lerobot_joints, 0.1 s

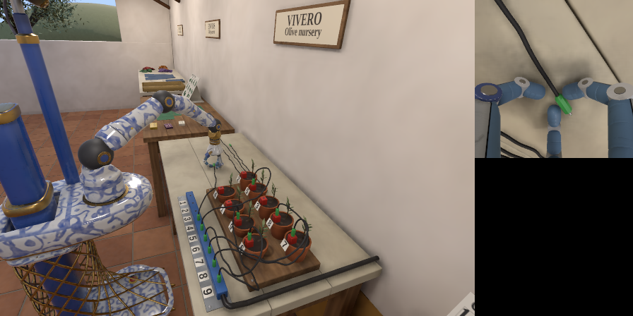R joints -29 61 -11 67 11 53 -86, 603 224 -1, 0 -1 -100, -21 98 -1, 25, tips 0 -21 132, 17 10 132, -17 10 132. Torso joints 525. Base. Camera 143 -928 680, 41 79 -45, 89 -45 3
{"j1.pos": -28.5, "j2.pos": 61.1, "j3.pos": -10.9, "j4.pos": 67.1, "j5.pos": 11.3, "j6.pos": 53.1, "j7.pos": -86.0, "grip.pos": 17, "thumb_x.pos": 0.0, "thumb_y.pos": -20.5, "thumb_z.pos": 132.3, "index_x.pos": 17.5, "index_y.pos": 10.2, "index_z.pos": 132.0, "middle_x.pos": -17.2, "middle_y.pos": 10.4, "middle_z.pos": 131.9, "t1.pos": 524.9, "forward.pos": 0.0, "left.pos": 0.0, "turn_left.pos": 0.0}

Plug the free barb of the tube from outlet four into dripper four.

{"j1.pos": -28.5, "j2.pos": 61.6, "j3.pos": -10.9, "j4.pos": 66.8, "j5.pos": 11.3, "j6.pos": 53.1, "j7.pos": -86.0, "grip.pos": 13, "thumb_x.pos": 0.0, "thumb_y.pos": -17.4, "thumb_z.pos": 133.3, "index_x.pos": 13.5, "index_y.pos": 8.2, "index_z.pos": 133.0, "middle_x.pos": -14.3, "middle_y.pos": 8.4, "middle_z.pos": 132.9, "t1.pos": 524.7, "forward.pos": -0.1, "left.pos": 0.0, "turn_left.pos": 0.0}
